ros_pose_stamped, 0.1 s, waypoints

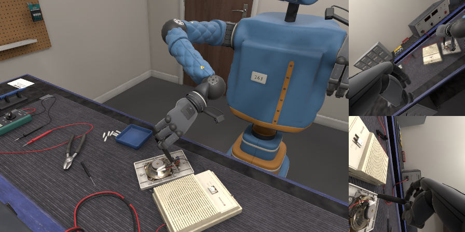R 710 -159 131, 43 -62 -66, 90 34 27, 0, tips 17 38 107, 25 60 109, 6 45 63, -14 43 56. L 438 201 280, 0 0 -100, -100 0 0, 22, tips 17 -27 124, 25 -66 125, 6 -66 125, -14 -67 121. Camera 1105 159 548, -69 -46 -55, -55 83 0
right_pose: {position: {x: 0.7098, y: -0.1586, z: 0.1307}, orientation: {x: 0.560, y: 0.717, z: -0.124, w: 0.396}}
right_gripper: {position: 0.0000}
right_thumb: {thumb_x: 0.0174, thumb_y: 0.0379, thumb_z: 0.1070}
right_index: {index_x: 0.0251, index_y: 0.0597, index_z: 0.1089}
right_middle: {middle_x: 0.0056, middle_y: 0.0447, middle_z: 0.0635}
right_ring: {ring_x: -0.0136, ring_y: 0.0429, ring_z: 0.0558}
left_pose: {position: {x: 0.4382, y: 0.2014, z: 0.2799}, orientation: {x: 0.708, y: -0.706, z: 0.002, w: 0.000}}
left_gripper: {position: 0.0224}
left_thumb: {thumb_x: 0.0167, thumb_y: -0.0273, thumb_z: 0.1237}
left_index: {index_x: 0.0253, index_y: -0.0661, index_z: 0.1247}
left_middle: {middle_x: 0.0056, middle_y: -0.0663, middle_z: 0.1249}
left_ring: {ring_x: -0.0144, ring_y: -0.0669, ring_z: 0.1211}

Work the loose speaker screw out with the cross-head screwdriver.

right_pose: {position: {x: 0.7099, y: -0.1603, z: 0.1277}, orientation: {x: 0.562, y: 0.715, z: -0.123, w: 0.397}}
right_gripper: {position: 0.0009}
right_thumb: {thumb_x: 0.0189, thumb_y: 0.0432, thumb_z: 0.1043}
right_index: {index_x: 0.0251, index_y: 0.0542, index_z: 0.1059}
right_ring: {ring_x: -0.0136, ring_y: 0.0429, ring_z: 0.0557}
left_pose: {position: {x: 0.4380, y: 0.2008, z: 0.2800}, orientation: {x: 0.708, y: -0.706, z: 0.002, w: 0.000}}
left_gripper: {position: 0.0223}
left_thumb: {thumb_x: 0.0170, thumb_y: -0.0273, thumb_z: 0.1242}
left_index: {index_x: 0.0250, index_y: -0.0663, index_z: 0.1247}
left_middle: {middle_x: 0.0056, middle_y: -0.0664, middle_z: 0.1249}
left_ring: {ring_x: -0.0148, ring_y: -0.0671, ring_z: 0.1211}
